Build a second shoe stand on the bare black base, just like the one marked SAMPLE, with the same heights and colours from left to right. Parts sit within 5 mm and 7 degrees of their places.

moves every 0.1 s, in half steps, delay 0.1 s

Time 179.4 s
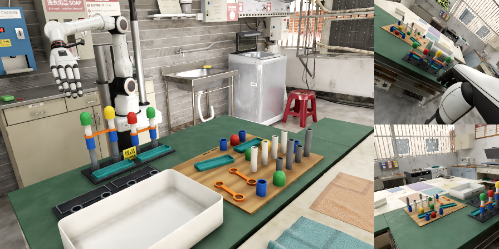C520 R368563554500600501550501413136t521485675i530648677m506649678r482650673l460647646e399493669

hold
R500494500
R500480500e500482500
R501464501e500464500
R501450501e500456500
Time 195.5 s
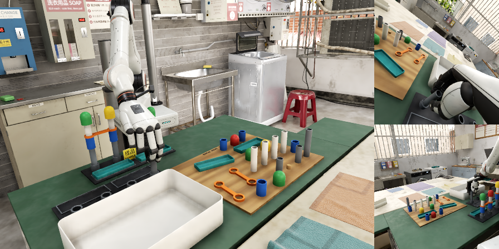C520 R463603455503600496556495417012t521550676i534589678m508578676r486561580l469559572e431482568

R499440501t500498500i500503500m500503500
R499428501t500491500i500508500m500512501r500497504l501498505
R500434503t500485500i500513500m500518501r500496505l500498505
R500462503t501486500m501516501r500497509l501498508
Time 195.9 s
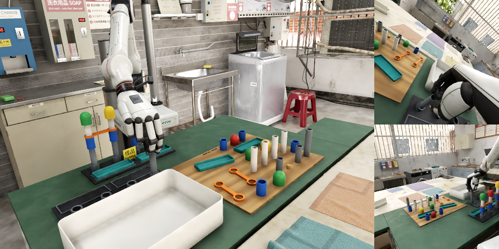C520 R463591455503600496556495417027t521544676i534596678m508588677r486559582l469558575e430479574

Ri500505501r500499507l501499506
Ri500499500r500500506l500500504
Ri499497500l500500502
R503496503t500503501i499497500m500498501r500500503l501499503
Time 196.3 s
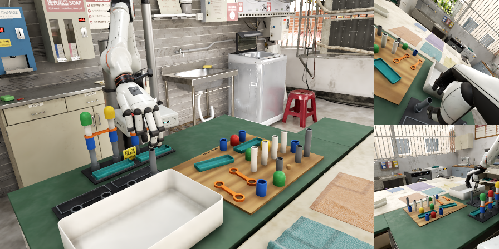C520 R463588455503600496556495417047t521533676i534602678m509600678r486557591l469556582e430479575

R524488506500502500500t500509500i500492500m500492500
R550484513t500511500i500488500m500488500
R576500521500504500500t500502500i500498500m500498500
R592522524503508500500t501511497i499495498m500495498r500500498l500501498
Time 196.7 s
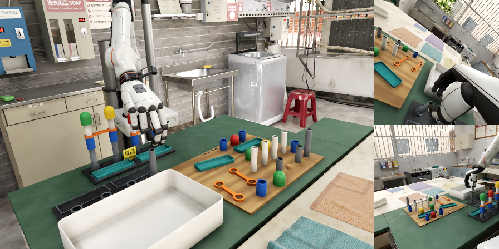C520 R471586456503600496555495416028t522542676i534592678m509591678r486557594l470555584e432479577

R599536526503510500500t500502500i500496500m500497500r500500501l500500501
R597538524500510500500i500497501r500500501l500500501
R593538526500508500500t499498502i501498501
R587536523501508499500t500508498i500496498m500495498r500500498l500500498
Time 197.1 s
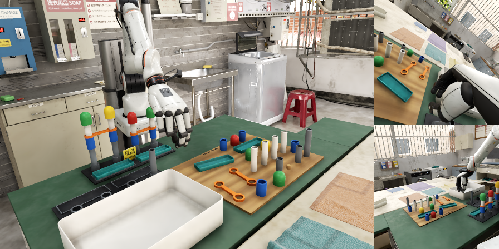C520 R492594461501600498549498413023t522544676i533589678m509588678r486557594l470555585e439480574

R587538523501508499500t500501500i500499500m499500500r500500499l501500500
R589540525501508499500m500501500r500500501
R583542522501508499500r500500501
R572546520
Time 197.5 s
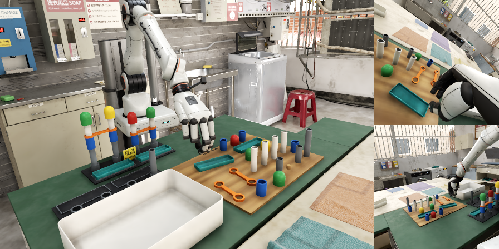C520 R511603466501600500543499410021t521546676i534588678m509587677r486557594l470555585e448484569

R552546515499504499500
R529540510
R512522505
hold
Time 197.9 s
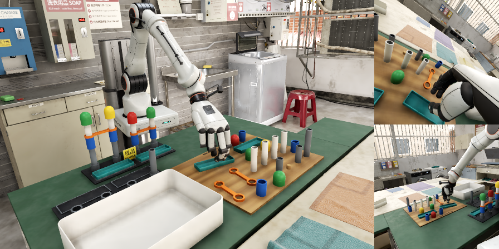C520 R521613468500600500541500409022t521545676i534588678m509588677r486557594l470555585e454487565

R497498500
hold
hold
R496508502
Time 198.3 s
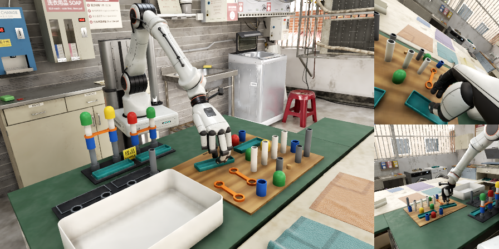C520 R521613468501600499541499409022t521545676i534588678m509588677r486557594l470555585e453487565

R494520500
R494528500501500501500
R496526502
R499514501
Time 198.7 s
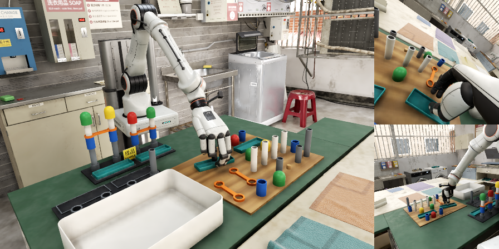C520 R520618468500600500541500409022t521545676i534588678m509588677r486557594l470555585e455489563

R497506503
hold
hold
Ri500498500
Rt500504501i500494500m500496501
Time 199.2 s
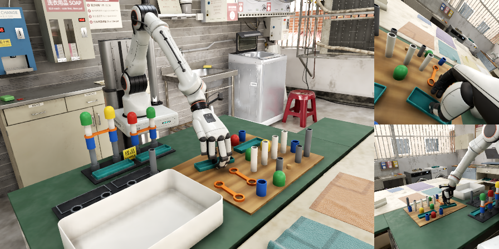C520 R520618469500600500541500409021t521546676i534588678m509588677r486557594l470555585e455489563

Ri500494500
Rt501504500i500493499m500495500
Rt501507500i500494500m500494500
Ri500495500m500494500
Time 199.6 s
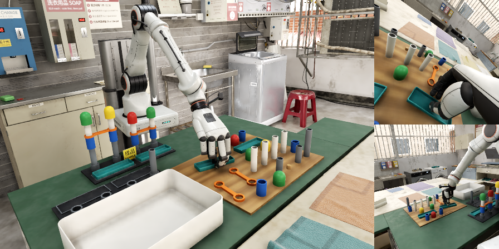C520 R520618469500600500541500409011t520548677i534580678m509581678r486557594l470555585e455489563

Rt501507500i500499500m500494500
Rt501510498i500500499m500499499
Rt501510498
Rt501510497i499494499m499495498r500500499l500500499
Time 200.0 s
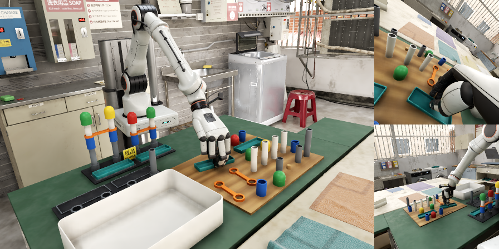C520 R520618469500600500541500409003t521555677i534579678m509579678r486557594l470555585e455489563

Rt502516494i498490497m499490496r500500496l500500496
Rt503523490i497486495m499487494r500500496
Rr500500496l501501496
Rr500500496l501501496
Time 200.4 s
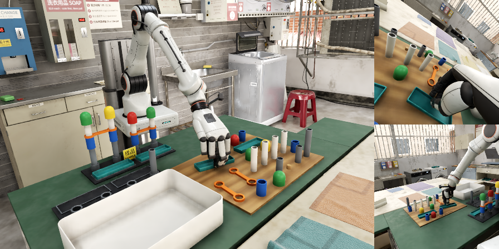C520 R520619469500600500541500409000t521558676i534576678m509576677r486557589l470556580e455489563

Rr500500496
Rr500501496l500501497
Rt502522492r500501496l500501497
R496484499
